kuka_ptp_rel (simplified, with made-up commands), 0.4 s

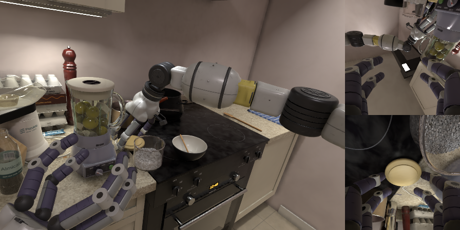R joints 94 0 -93 38 92 -66 -83, 1042 15 36, 36 22 -91, -51 86 1, 110, tips 29 -65 234, 29 70 234, -29 51 234, -29 -51 234. L joints 20 56 -34 117 24 26 -46, 686 228 201, 49 -75 45, 86 50 -9, 126, tips 30 75 235, 29 -76 234, -29 -76 234, -29 75 234. Torso joints 589. Camera 278 328 491, 76 -53 -37, -53 -84 13

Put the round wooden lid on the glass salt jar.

R: PTP_REL {A1 0.46, A2 0.19, A3 0.30, A4 0.36, A5 -0.07, A6 -0.50, A7 0.19}
R: GRIP(94.9)
R: SET_thumb({thumb_x -0.3, thumb_y -1.1, thumb_z 0.0})
R: SET_index({index_x 0.0, index_y 1.0, index_z 0.0})
R: SET_middle({middle_x 0.0, middle_y 1.5, middle_z 0.3})
R: SET_ring({ring_x 0.0, ring_y -1.5, ring_z 0.3})
L: PTP_REL {A1 -0.08, A2 0.03, A3 0.08, A4 0.10, A5 0.02, A6 -0.03, A7 -0.05}
L: GRIP(125.4)
